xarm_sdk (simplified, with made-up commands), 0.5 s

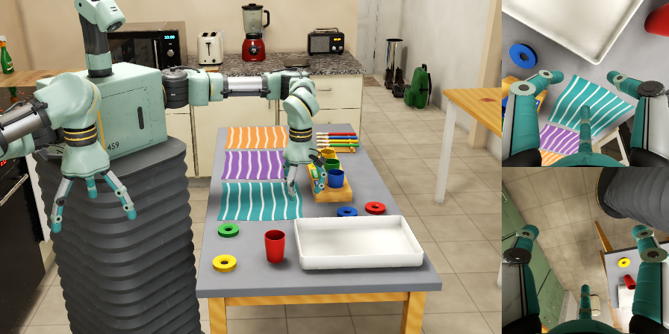R 342 -249 252, 0 0 -100, 0 100 0, 142, tips 0 -82 147, 71 41 147, -71 41 147. L 447 304 117, 0 0 -100, 23 -97 0, 74, tips 0 45 146, 39 -23 147, -39 -23 147. Base. Camera 1195 -689 739, -62 67 -41, 74 67 -3
right.set_servo_cartesian([342.2, -248.7, 251.7, -179.9, -0.1, 180.0])
right.set_gripper_position(850)
right.move_thumb(0.0, -81.8, 146.7)
right.move_index(70.7, 40.8, 146.7)
right.move_middle(-70.7, 40.8, 146.7)
left.set_servo_cartesian([447.1, 304.0, 116.8, -179.8, 0.2, 13.2])
left.set_gripper_position(443)
left.move_thumb(0.0, 44.9, 146.5)
left.move_index(39.1, -22.6, 146.5)
left.move_middle(-38.8, -22.7, 146.7)
base.move(0.0, 0.0, 0.0)

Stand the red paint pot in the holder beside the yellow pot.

right.set_servo_cartesian([342.2, -249.2, 251.6, -180.0, -0.2, 180.0])
left.set_servo_cartesian([484.4, 185.3, 116.9, -180.0, 0.1, 13.2])
left.set_gripper_position(446)
left.move_thumb(0.0, 44.6, 146.5)
left.move_index(39.4, -22.8, 146.6)
left.move_middle(-39.1, -22.9, 146.8)
